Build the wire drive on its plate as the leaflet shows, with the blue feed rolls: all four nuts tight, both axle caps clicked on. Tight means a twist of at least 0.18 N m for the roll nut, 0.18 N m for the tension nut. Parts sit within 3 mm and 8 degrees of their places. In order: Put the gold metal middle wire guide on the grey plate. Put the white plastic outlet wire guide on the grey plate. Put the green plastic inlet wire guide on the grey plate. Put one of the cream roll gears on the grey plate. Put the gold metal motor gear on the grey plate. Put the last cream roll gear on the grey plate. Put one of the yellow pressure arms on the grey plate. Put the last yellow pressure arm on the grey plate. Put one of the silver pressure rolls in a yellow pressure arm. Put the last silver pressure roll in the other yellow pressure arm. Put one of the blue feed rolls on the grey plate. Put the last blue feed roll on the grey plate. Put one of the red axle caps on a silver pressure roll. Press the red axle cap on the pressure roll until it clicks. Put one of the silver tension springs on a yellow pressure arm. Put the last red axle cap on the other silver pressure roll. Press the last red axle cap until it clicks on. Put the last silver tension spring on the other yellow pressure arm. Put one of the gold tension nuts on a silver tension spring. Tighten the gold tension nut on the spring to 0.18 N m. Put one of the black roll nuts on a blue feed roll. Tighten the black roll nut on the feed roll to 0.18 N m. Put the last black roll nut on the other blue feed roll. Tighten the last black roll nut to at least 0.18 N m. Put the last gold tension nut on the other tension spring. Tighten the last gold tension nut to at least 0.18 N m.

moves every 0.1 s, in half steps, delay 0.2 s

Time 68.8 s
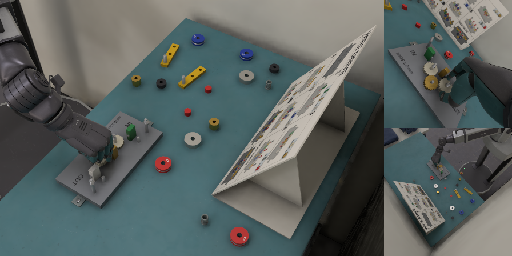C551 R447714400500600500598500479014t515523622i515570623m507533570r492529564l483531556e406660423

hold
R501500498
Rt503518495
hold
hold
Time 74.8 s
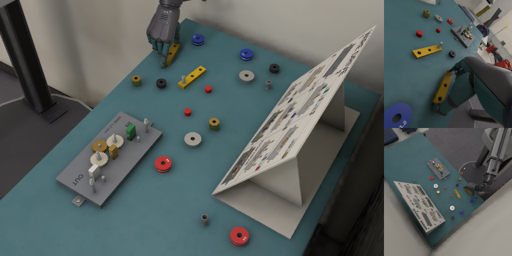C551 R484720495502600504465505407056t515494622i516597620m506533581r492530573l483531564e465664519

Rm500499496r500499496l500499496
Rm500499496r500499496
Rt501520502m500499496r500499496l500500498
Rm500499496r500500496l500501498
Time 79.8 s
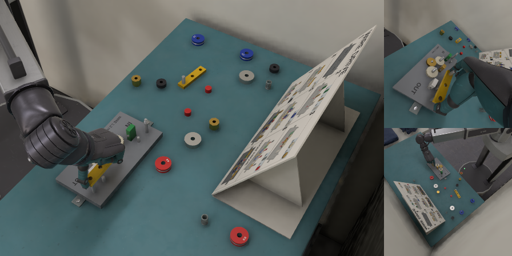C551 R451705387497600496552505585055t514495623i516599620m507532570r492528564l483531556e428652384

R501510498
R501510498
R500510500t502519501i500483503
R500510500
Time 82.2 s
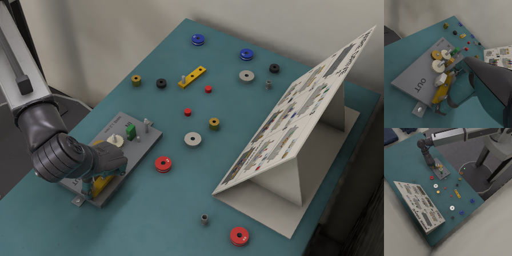C551 R451716387498600496552505585056t515494622i515598620m507532570r492528564l483531556e428661384

Rt500515501i500490502
R499498497t500504501i500497501r500500499
Rt500499500i500501500r500500501l499500500
Rr499500500l500500499
Rt500499500r500500499l501500500
R501496498i501500500r500500499l501500500
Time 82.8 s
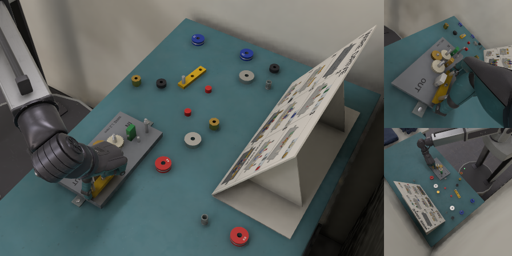C551 R451715387497600496552505585058t515493622i515600620m507532570r492528565l482531556e428661384

R501488498i500502499
R500474500
R501448503m500500501r500500501l500500501
R505426507t500499500i500502499m500501508r500501505l500500506
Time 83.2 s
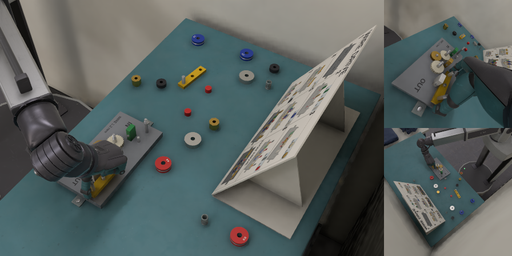C551 R451713387497600496552505585060t515492622i515601619m507532570r492528565l483531556e428659384

R516434525502502501500t500498500m500501511l500500510
R528458548m499503513r500501504l500500506
R543482575502504501500m499503509r499502507l499501508
R557494599500506500500m499503506r499502506
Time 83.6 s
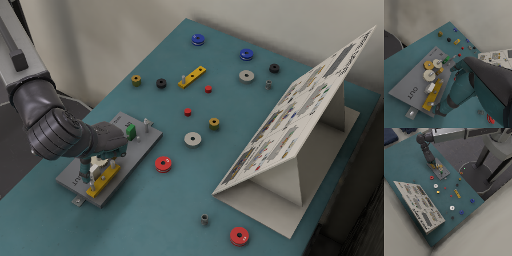C551 R454700392497600496553505585063t515490622i515603619m507533580r492529570l483531563e431648389

R566500615501508498500r499502506l500501506
R569500621501508498500m500501502
R569500621501508498500
R569500619501508498500l500501502
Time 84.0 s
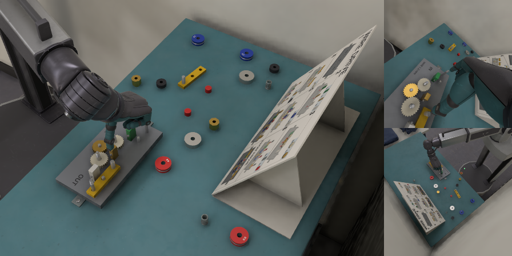C551 R467699415497600496557505582065t515490622i515603619m506536586r491531578l482532569e440647411

R569500621501508498500
R571500622503508499500
R571500622503508499500
R569500619501506498500
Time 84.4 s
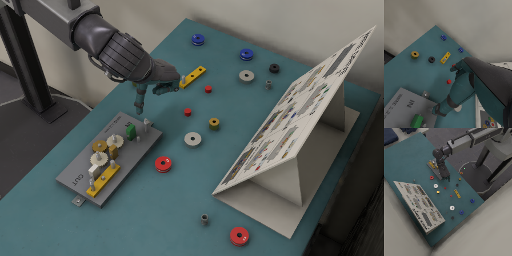C551 R484699444496600497562505578065t515490622i515603619m506536587r491532578l482532570e450647434

R563502609501506498500
R555510595501506498500
R543532575501506498500
R531548554
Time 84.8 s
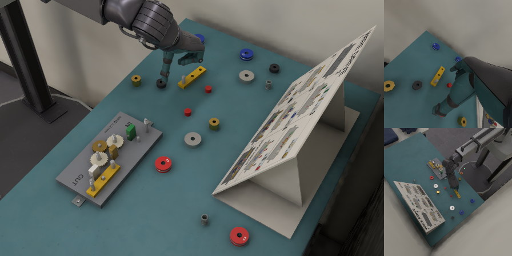C551 R495700464496600496565505576065t515490622i515603619m506536587r491532578l482532570e460647454

R520544530
R509526512501502498500
R502512501
hold
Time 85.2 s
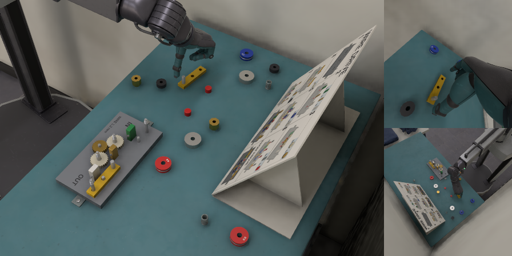C551 R500708472496600497567505574065t515490622i515603619m506536587r491532578l482532570e464654461

hold
R499500497
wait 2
R500514500
R500528500
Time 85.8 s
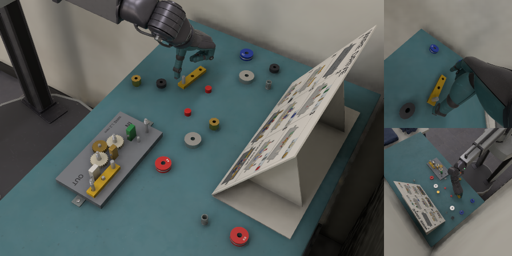C551 R500709472497600497567504574065t515490622i515603619m506536587r491532578l482532570e464655461

R500542500
R500548500500498500500
R499538497
R499522497t500502500i500499501
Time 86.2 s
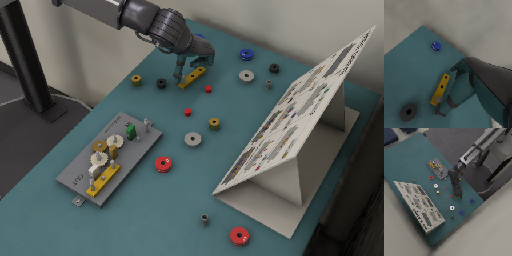C551 R500717473497600497567504574065t515490622i515603619m506536587r491532578l482532570e464662461

Rt500505500i500495502
Rt500508499i500492502
Rt500510500i500490503
Rt500502501i500498501
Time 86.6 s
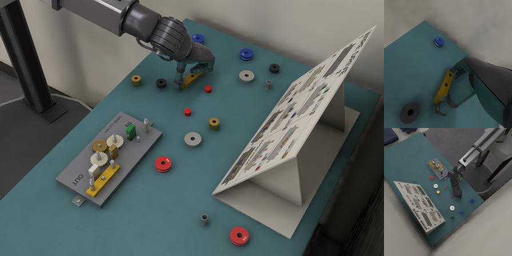C551 R500720473497600497566504575058t515494622i515600620m506536587r491532578l482532570e464664461

Rt500508502i500491502m500499497r500499497l501499498
Rt500515502i500483503m500498496r500499496l502499496
Rt501519501i501482503m500498496
Rm500498496r500499496l502500496
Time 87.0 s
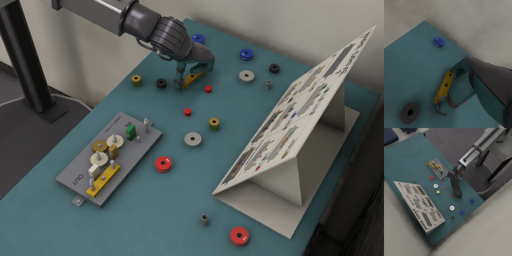C551 R500720473497600497566504575057t515494622i515598620m506535584r491531576l482531568e464664461

Rt501520502m501498496r500499496l501499496
Ri500484503m501499496r500499496l501499496
Rm501499496r500499496l501499496
Rm500499496r500499496l501500496
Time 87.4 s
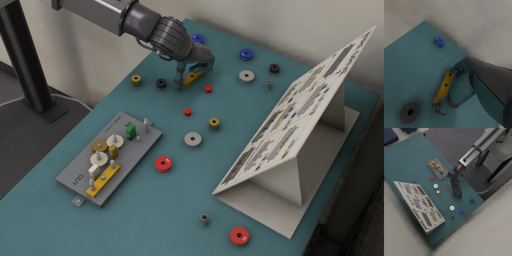C551 R500720473497600497566504575055t515495623i516598620m507533579r491530572l483530563e464664461

Rm500499496r500499496
Rm500499496r500499496l500500498
Rm500499496r500499496l500500498
hold
R499500497m500500497r500500496l500501499
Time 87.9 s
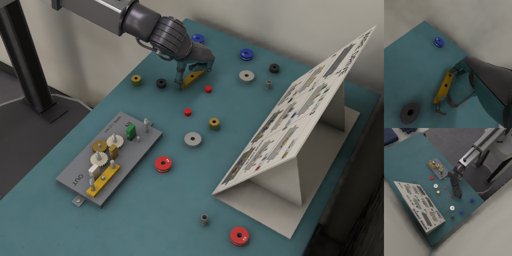C551 R500720473497600497566504575055t515494623i515598620m507532574r492529568l483530559e464664461

R497492494
R493478484
R482450467500496500500
R471426445502494501500
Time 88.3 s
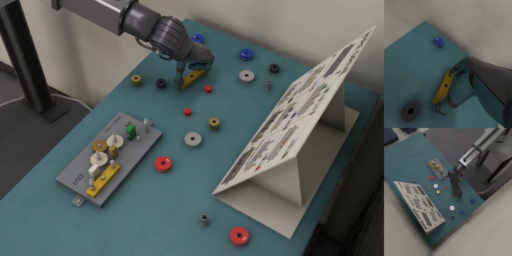C551 R500718472497600497566504575055t515494623i515597620m507532571r492528565l483531557e463662460

R455418417502492501500
R444424395500492500500
R438450385500490500500
R436476381499490502500
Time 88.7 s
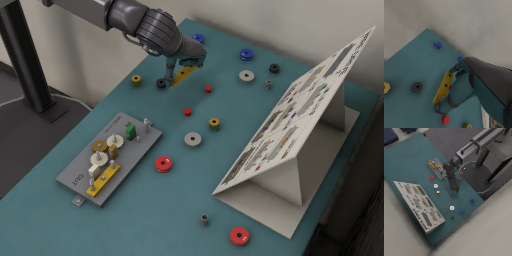C551 R491702456498600497562504578055t515494623i515597621m507532571r492528565l483531557e457649447

R436494381501490503500
R438498385499490502500
R443500393499490502500
R448502404499492502500
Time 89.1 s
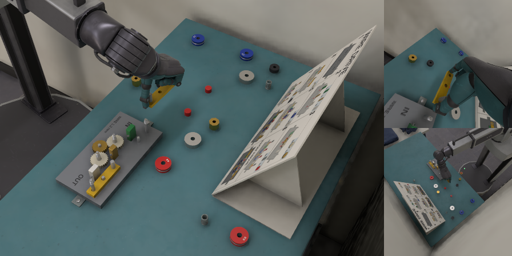C551 R476699430498600497556504583055t515494623i515597621m507532571r492528565l483531557e448647425

R461506426500494500500
R474510449500496500500
R486514472499496502500
R493514487
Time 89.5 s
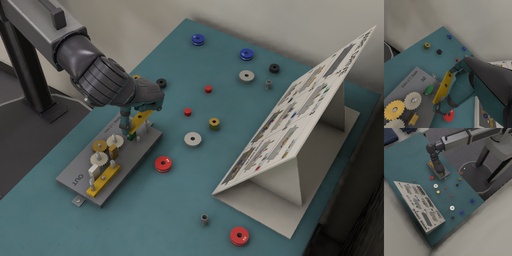C551 R469700417498600497553503585055t515494623i515597621m507532571r492528565l483531557e442648411

R498510495
R499506497
hold
hold
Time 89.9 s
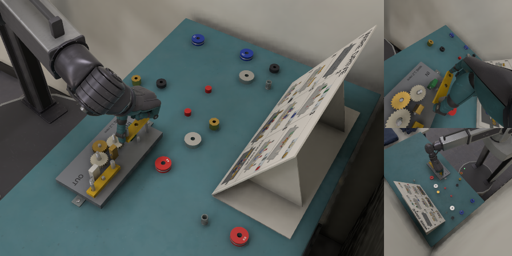C551 R468702415497600497552504585055t515494623i515597621m507532571r492528565l483531557e442650409

hold
R500500500t500520501i501486502m500501499r500500498
R500502500500502500500
R502506501
R501508498
R501510498
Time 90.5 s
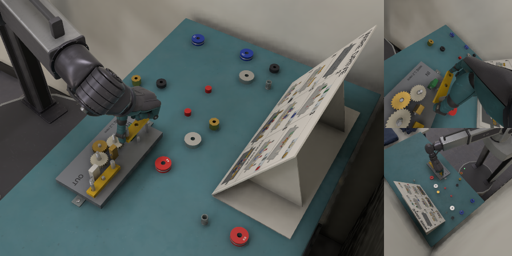C551 R468703415497600496552504585055t515495623i516599620m507533570r492528565l483531556e442650410

R499510497
R500512500
R500496500
hold
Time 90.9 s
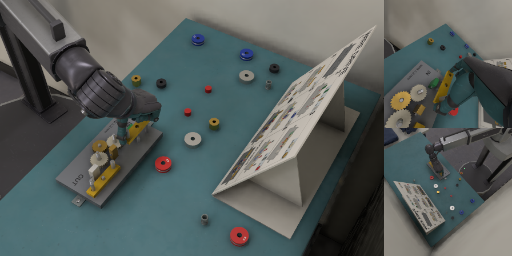C551 R468705415497600497553504585055t515495623i516598620m507533570r492528565l483531556e442652410

hold
hold
hold
hold
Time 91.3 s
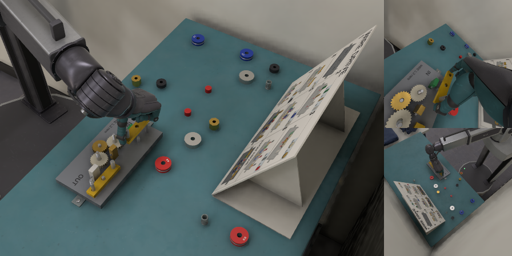C551 R468704415497600496553504585055t515495623i516598620m507533570r492528565l483531556e442651410

hold
R500496500
hold
R501496498t502519502i500484503
R501500498500502500500
R501506498
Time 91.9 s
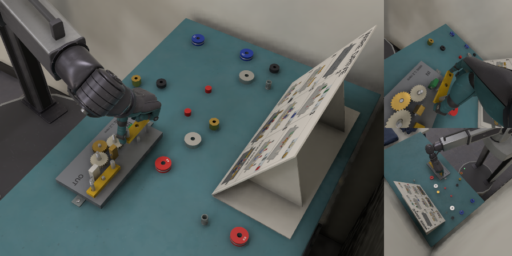C551 R468703415497600496553504585055t515495623i516599620m507533570r492528565l483531556e442651410

R501510498
R501500498
hold
hold
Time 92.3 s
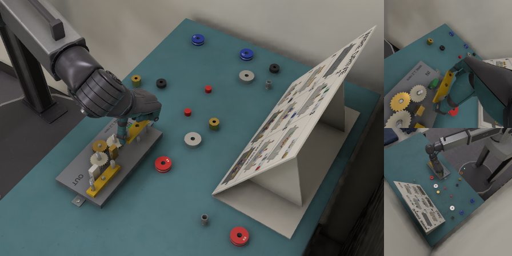C551 R468703415498600497553504585055t516495623i516599620m507533570r492528565l483531556e442651410

Rt500519501i500484503
hold
hold
R499500497
hold
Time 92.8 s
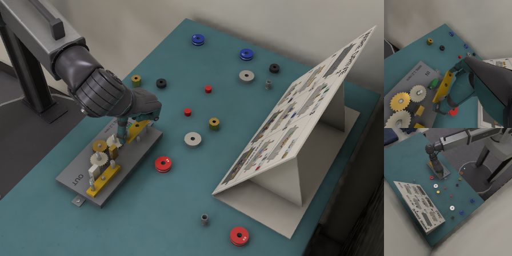C551 R468704415498600497553504585055t516495623i515598620m507533570r492528565l483531556e442651410

R499498497
R499496497498498499500
R497496496
R497502496500498500500
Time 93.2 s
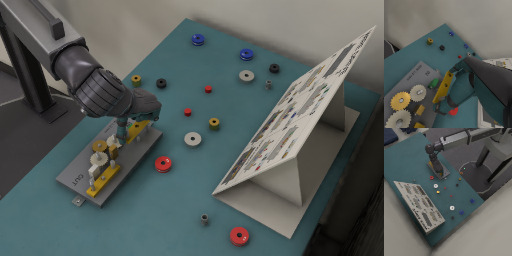C551 R468703415498600496553505585055t516495623i515598620m507533570r492528565l483531556e442650410

R499508497t499520501
R501510498
R501500498
hold
